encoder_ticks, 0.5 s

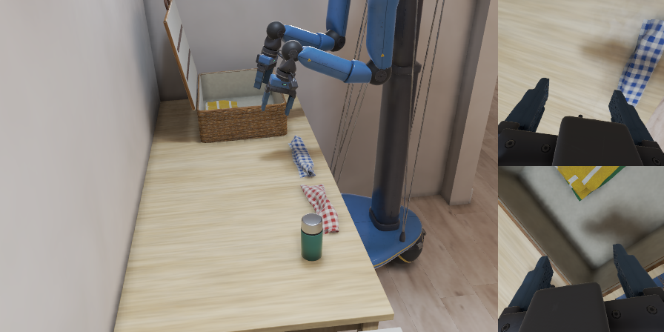R joints -26 -1 115 -8 -99 55, 448 -67 217, 29 0 -96, -49 -86 -15, 82. L joints -4 -9 123 -1 -97 -86, 430 193 211, 29 0 -96, -96 0 -29, 82. Torso joints 831. Base. Camera 637 1765 926, -5 -85 -52, -99 10 -6
1749,2042,3358,1959,919,2672,82,1998,1944,3446,2035,948,1069,82,831,0,0,2048

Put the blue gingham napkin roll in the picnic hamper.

1640,2062,3328,1943,885,3015,82,2113,1911,3458,2065,930,960,82,831,0,0,2048
